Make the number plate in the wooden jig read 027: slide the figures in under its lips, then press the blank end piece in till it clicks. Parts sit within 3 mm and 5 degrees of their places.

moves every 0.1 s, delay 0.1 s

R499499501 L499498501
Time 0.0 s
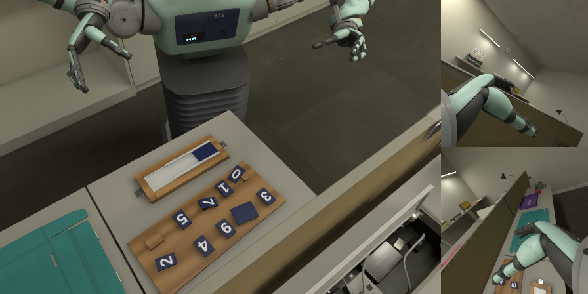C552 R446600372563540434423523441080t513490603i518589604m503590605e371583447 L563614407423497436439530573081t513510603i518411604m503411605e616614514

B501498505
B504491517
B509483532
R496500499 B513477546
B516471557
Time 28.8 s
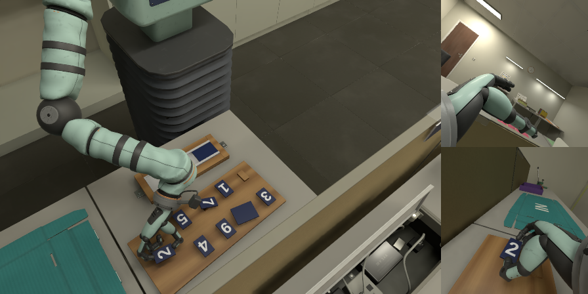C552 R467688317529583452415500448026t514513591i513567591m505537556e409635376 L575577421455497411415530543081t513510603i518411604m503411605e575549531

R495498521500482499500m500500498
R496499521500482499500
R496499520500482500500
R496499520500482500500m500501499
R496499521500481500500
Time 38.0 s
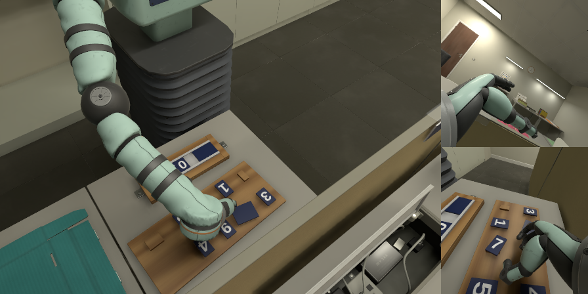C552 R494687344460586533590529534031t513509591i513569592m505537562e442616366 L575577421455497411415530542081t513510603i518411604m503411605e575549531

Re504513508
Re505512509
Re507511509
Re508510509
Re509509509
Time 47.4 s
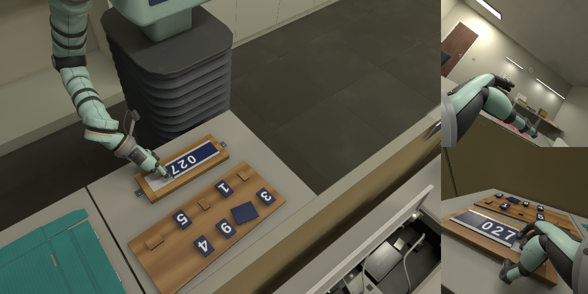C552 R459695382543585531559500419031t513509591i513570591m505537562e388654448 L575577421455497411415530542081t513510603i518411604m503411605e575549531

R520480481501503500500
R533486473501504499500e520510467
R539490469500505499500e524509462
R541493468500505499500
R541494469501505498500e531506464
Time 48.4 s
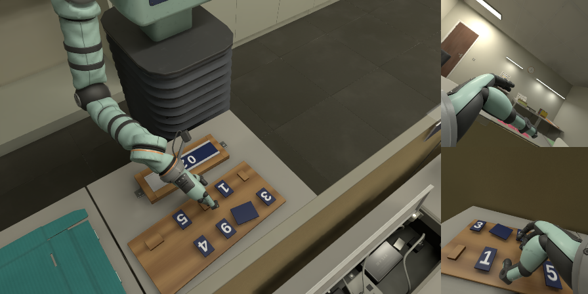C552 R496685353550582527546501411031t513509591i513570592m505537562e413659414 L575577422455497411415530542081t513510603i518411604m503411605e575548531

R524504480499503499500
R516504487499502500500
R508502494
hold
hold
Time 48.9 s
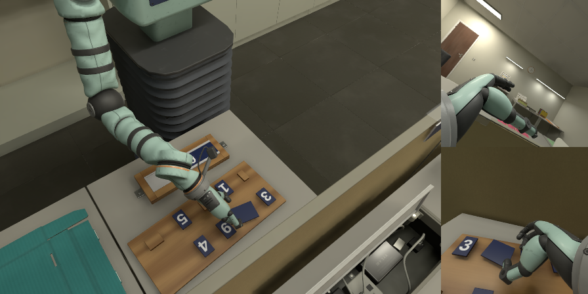C552 R509687343552582524542501409031t513509591i513570592m505537562e423656405 L575577421455497411415530542081t513510603i518411604m503411605e575549531

hold
hold
hold
R505503502500501499500e500499497
R511507505e501498495
R513509506e505498497
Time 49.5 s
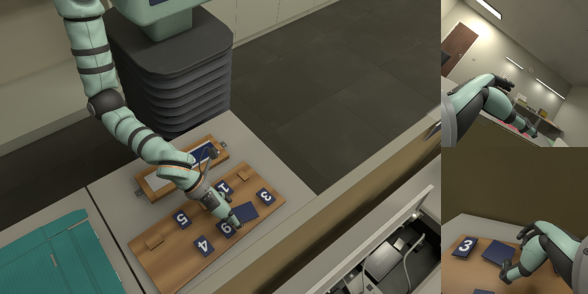C552 R510687343552582524541500409031t513509591i513570592m505537562e423656405 L575577422455497411415530542081t513510603i518411604m503411605e575549531

R513510506e506498497
R508510504499501499500e502498496
R502509502e499498495
R500506501500500500500
R499503500
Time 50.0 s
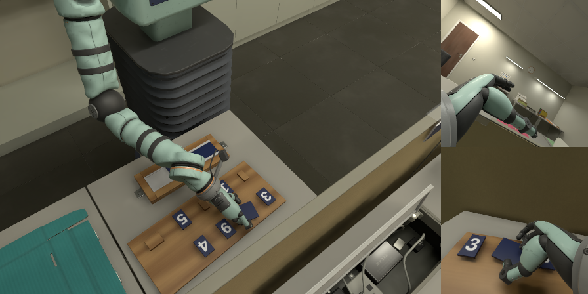C552 R516694346553582523540499408031t513509591i513570592m505537562e425655403 L575577422455497411415530542081t513510603i518411604m503411605e575549531

R499501500
hold
hold
hold
Rt500503500i501497500
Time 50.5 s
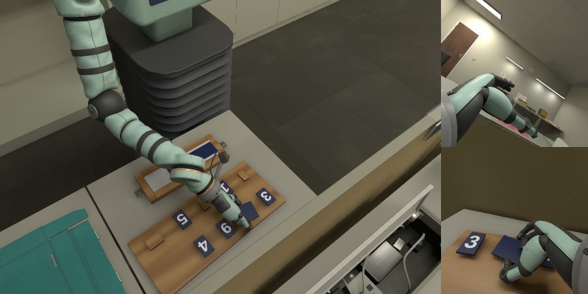C552 R516695346553582523540500408031t513510591i513570592m505537562e425655403 L575577422455497411415530542081t513510603i518411604m503411605e575548531

Rt500505500i501495500
hold
Rt500501500i500499500
Rt500503499i500497499m500500499
Rt500504499m500500497
R499498500t500505499i500496499
R499492500i501495499m500500497
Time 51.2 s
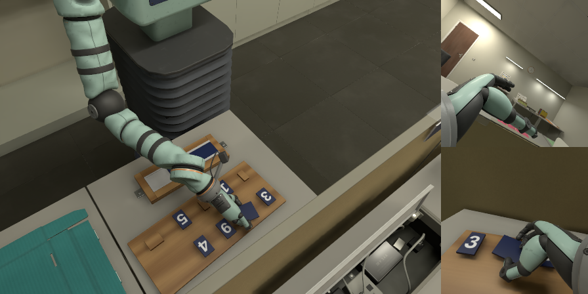C552 R516695346553582523540499408027t513512591i513567591m505537561e425655403 L575577422455497411415530542081t513510603i518411604m503411605e575548531

R497486501t500505499i501494499m500500497
R485482507500498500500
R471482513500496500500t500506499m500500497
R461488517500495500500
R456495520501495500500
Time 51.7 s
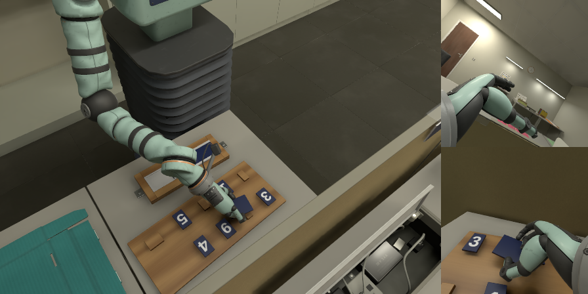C552 R509688348552582524543499410026t513513591i513567592m505537556e418655404 L575577421455497411415530543081t513510603i518411604m503411605e575549531

R454498520501495500500m500500498
R454499520500495499500
R454499520500495499500
R454499520501495500500m500501499
R455499520501495500500
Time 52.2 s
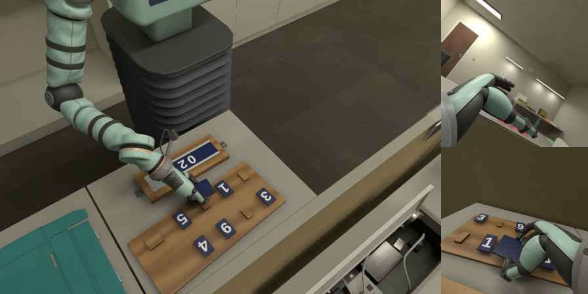C552 R485687359550582528550499414026t513513591i513567592m505537554e392653412 L575577421455497411415530543081t513510603i518411604m503411605e575548531

R455500520500494500500
R459501518500495500500e464481514
R464503516501496500500e472483513
R474508512501497500500
R484510507
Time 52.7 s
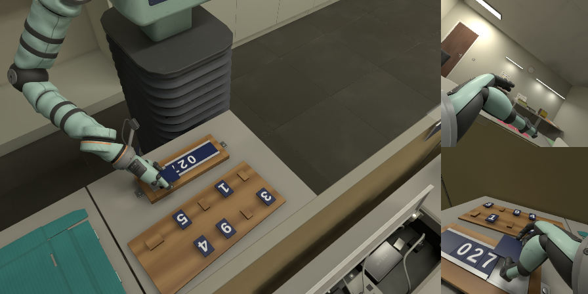C552 R462688369547582533558500418027t513513591i513567592m505538553e371644420 L575577422455497411415530543081t513510603i518411604m503411605e575548531

R492507503
hold
hold
hold
R500501502
R500504503
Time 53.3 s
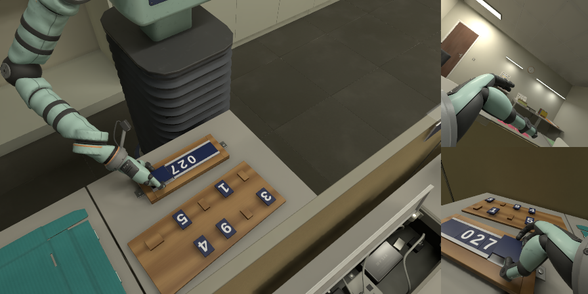C552 R457691371547582534559500419027t513513591i513567592m505538553e369642422 L575577421455497411415530543081t513510603i518411604m503411605e575548531

R500505502
R499504500
R499503500
R500502501
R500500502
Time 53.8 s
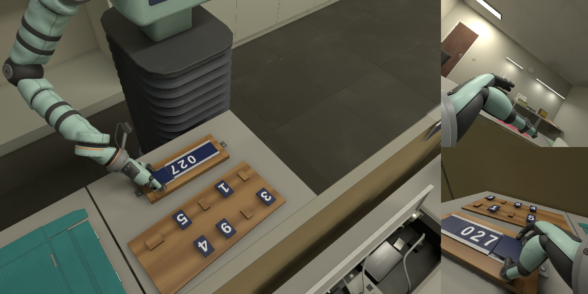C552 R458694372547582534559500419027t513513591i513567592m505538553e369643422 L575577421455497411415530543081t513510603i518411604m503411605e575548531

R499499503
R500499503
R500499503
R500499503
R501499503
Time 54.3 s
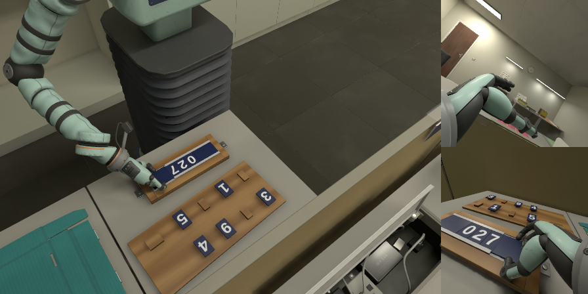C552 R458695372547582534559500419027t513513591i513568592m505538553e369643423 L575577421455497411415530543081t513510603i518411604m503411605e575548530

hold
hold
hold
Rt501502500i500496500
R501499501t501500500i500499500
Rt499499500i500501500
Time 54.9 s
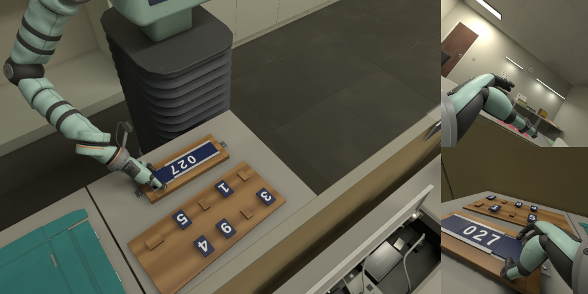C552 R458694373547582534559500419027t513513591i513568592m505538553e369643423 L575577421455497411415530542081t513510603i518411604m503411605e575548531

R501499500t499498500i500502500
R501498500i500503501
R500497500i500502500
R498494502t500498500m500500501
R495492505i500500499m500499504
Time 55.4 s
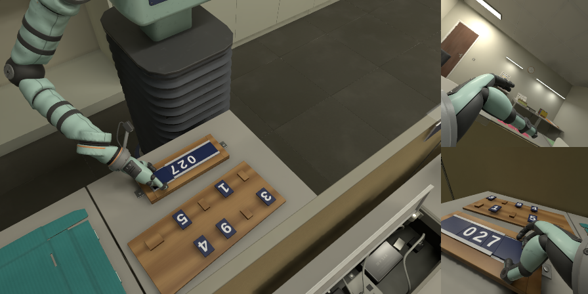C552 R458694373547582534559500419030t512511591i513570592m505538553e370643423 L575577421455497411415530543081t513510603i518411604m503411605e575548531

R490495511t501499500m500499506
R486498516i500499500m500499506
R490502512m500500505
R496506505
R499507501m500500502
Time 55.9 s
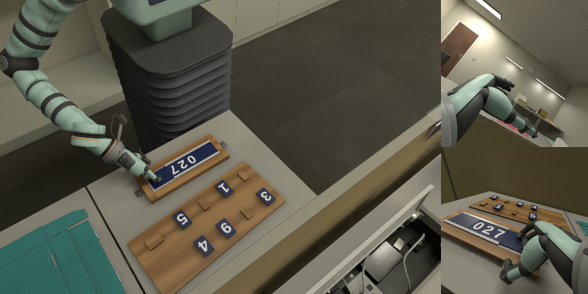C552 R454693378547582534559500419030t513510591i513569592m505536561e365640428 L575577422455497411415530542081t513510603i518411604m503411605e575548531

R500507500
R500509500
R499510501i498502502
R498510502i497503503
Ri496504504
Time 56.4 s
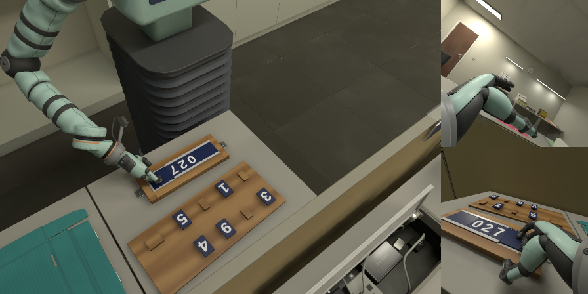C552 R454695377548582532559498419029t513510591i515568588m505536562e366641428 L575577422455497411415530542081t513510603i518411604m503411605e575548530

Ri496504505
Ri495504505
R499506501i495504506
R499498501i494505506e501502502
R498488501
R495475498
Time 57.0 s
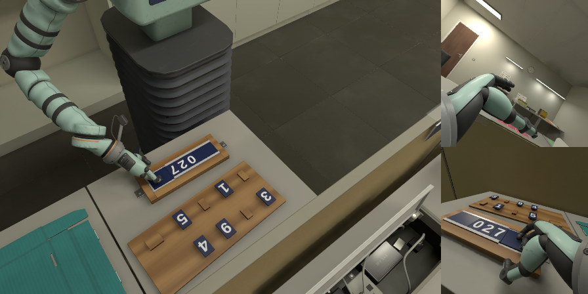C552 R454694378547582533559498419031t513510591i512570593m505536562e366641428 L575577422455497411415530542081t513510603i518411604m503411605e575548531

R489464495t500499500i499500499
R481464492i501497497
R475468491i501497497
R475472490e481473495
R477476490e485477497
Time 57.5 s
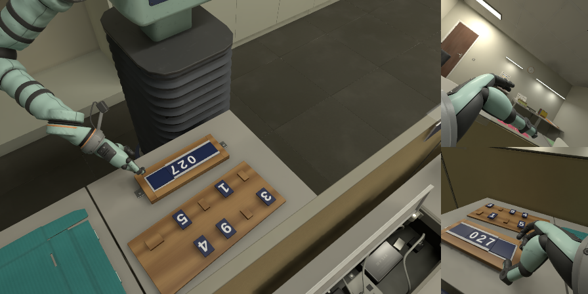C552 R445677374547582534559500419031t513509591i513570592m505536562e357630425 L575577422455497411415530542081t513510603i518411604m503411605e575549531

R482481492
R487486495
R493492498
hold
hold
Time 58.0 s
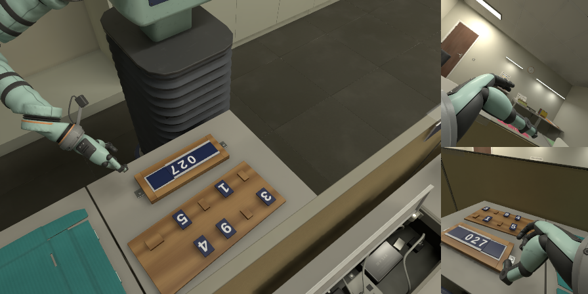C552 R437669370547582534559500419031t513509591i513570591m505536562e351621424 L575577421455497411415530542081t513510603i518411604m503411605e575549531

hold
hold
hold
hold
hold
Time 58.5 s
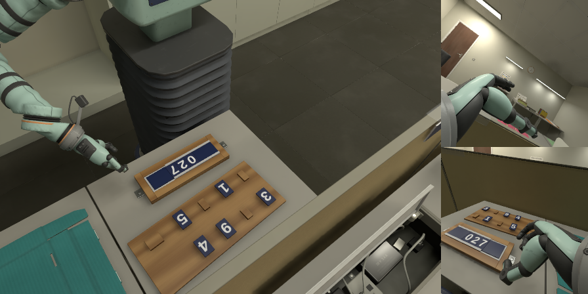C552 R437670370547582534559500419031t513509591i513570591m505536562e351621424 L575577421455497411415530542081t513510603i518411604m503411605e575549531

hold
hold
hold
hold
hold
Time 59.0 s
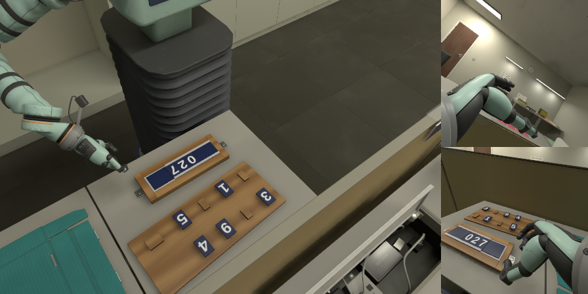C552 R437670370547582534559500419031t513509591i513570591m505536562e351621424 L575577421455497411415530542081t513510603i518411604m503411605e575549531

done
